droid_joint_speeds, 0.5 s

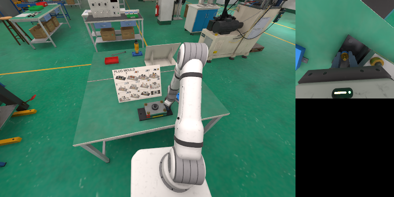R joints 10 47 114 -1 20 -52, 528 -84 832, 0 -1 -100, -69 73 0, 24. Torso joints 574. Base. Camera 0 143 1601, 64 -5 -76, -8 -100 0

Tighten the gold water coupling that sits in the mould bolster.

[0.00, 0.00, 0.01, 0.00, -0.02, 2.09, 1.00, 0.000, 0.000, 0.000, 0.000]
